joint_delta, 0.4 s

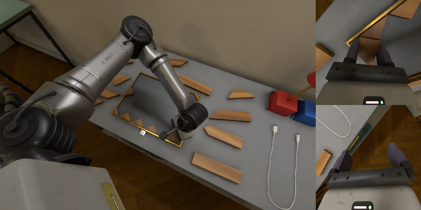R joints 20 78 -27 135 -127 78 61, 415 -385 165, 48 -7 -88, -16 -99 0, 94. L joints 84 36 -114 119 -94 73 -112, 355 143 40, -24 6 -97, 26 97 0, 48. Torso joints 282. Base. Head 56 63. Camera 195 52 651, 25 37 -89, 83 -56 0

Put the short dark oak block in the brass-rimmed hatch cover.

L500499500500500501501518 B500500500
